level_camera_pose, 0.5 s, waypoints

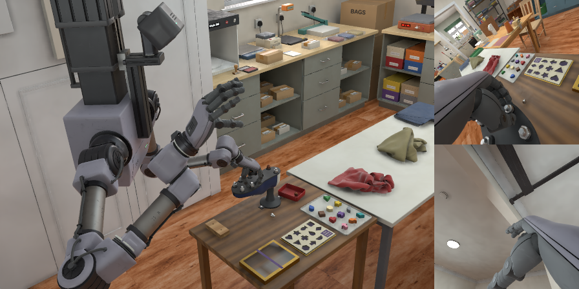R 21 402 975, 95 -9 29, -2 -97 -23, 96, tips 15 -12 123, 26 105 124, 5 106 125, -16 106 122, -40 102 103. L 82 1041 1622, 0 100 -1, -97 0 -25, 24, tips 15 -27 124, 22 -67 125, 5 -66 125, -11 -40 66, -27 -37 59. Base. Camera 1232, -3 46 89, 100 7 0
R505601494595491529498403477096t500500500i500500500m500500500r500500500l500500500 L520760655500600499403500475024t500500500i500500500m500500500r500500500l500500500 B500500500

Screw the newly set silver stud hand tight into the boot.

R505601494595491529497403477096 L521760656500600500486500401024l500500499
